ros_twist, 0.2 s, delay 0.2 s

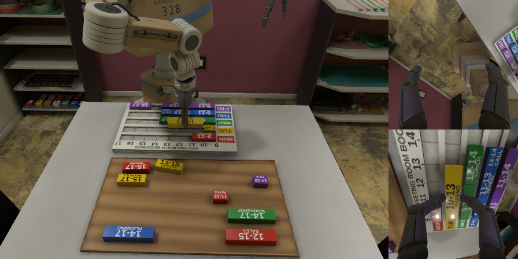R 312 -222 67, -10 12 -99, -63 76 16, 24, tips 0 -22 145, 0 19 145. L 339 241 292, 0 0 -100, 0 -100 0, 126, tips 0 75 146, 0 -74 147. Base. Camera 853 -799 661, -51 59 -63, 75 66 0

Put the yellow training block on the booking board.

right_twist: {linear: {x: -0.002, y: 0.006, z: -0.055}, angular: {x: 0.03, y: -0.03, z: 0.04}}
right_gripper: {position: 0.009}
right_thumb: {thumb_x: 0.000, thumb_y: 0.000, thumb_z: 0.000}
right_index: {index_x: 0.000, index_y: 0.000, index_z: 0.000}
left_twist: {linear: {x: 0.000, y: 0.000, z: 0.000}, angular: {x: 0.00, y: 0.00, z: 0.00}}
left_gripper: {position: 0.126}
left_thumb: {thumb_x: 0.000, thumb_y: 0.000, thumb_z: 0.000}
left_index: {index_x: 0.000, index_y: 0.000, index_z: 0.000}
cmd_vel: {linear: {x: 0.000, y: 0.000}, angular: {z: 0.00}}
